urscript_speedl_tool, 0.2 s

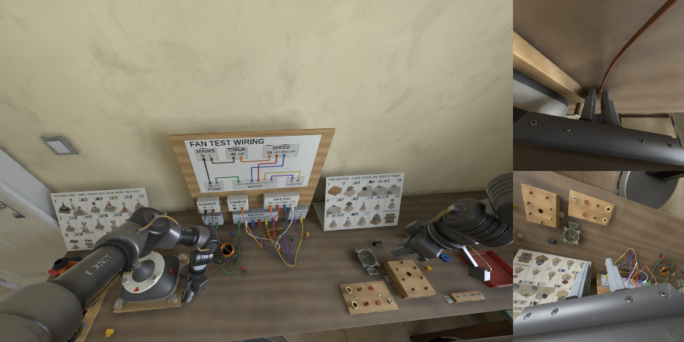R 426 513 224, -11 98 16, -84 -1 -55, 28. L -283 849 179, -34 82 -46, 81 0 -59, 11. Base. Camera 865, 0 67 75, 100 0 0

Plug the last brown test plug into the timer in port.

speedl(in_tool([0.000, 0.000, 0.000, 0.00, 0.00, 0.00]), a=5) # right
rq_move(191) # right
speedl(in_tool([-0.005, 0.002, -0.012, -0.01, 0.05, -0.08]), a=5) # left
rq_move(255) # left
set_base([0.000, 0.000, 0.00])
